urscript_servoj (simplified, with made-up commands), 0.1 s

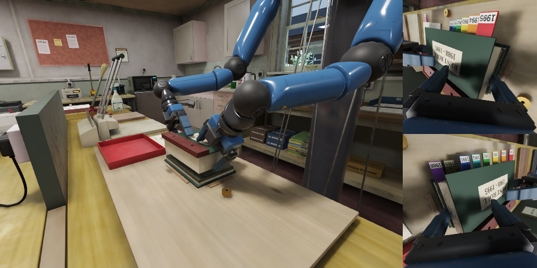R joints 17 21 63 39 -97 -17, 537 -205 102, -1 66 -75, -1 75 66, 94. L joints -15 19 67 41 -76 10, 534 -52 103, 1 -66 -75, -2 75 -66, 94. Torso joints 801. Base. Camera 829 364 321, -52 -80 -30, -83 55 -3
right: servoj([0.2889, 0.3713, 1.0951, 0.6857, -1.6890, -0.3004])
right: rq_move(0)
left: servoj([-0.2617, 0.3282, 1.1627, 0.7093, -1.3247, 0.1667])
left: rq_move(0)
set_torso([0.801])
set_base([0.000, 0.000, 0.0000])

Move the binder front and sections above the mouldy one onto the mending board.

right: servoj([0.2865, 0.3690, 1.0941, 0.7090, -1.6926, -0.3003])
left: servoj([-0.2638, 0.3265, 1.1622, 0.7348, -1.3163, 0.1562])
set_base([0.000, 0.000, -0.0001])
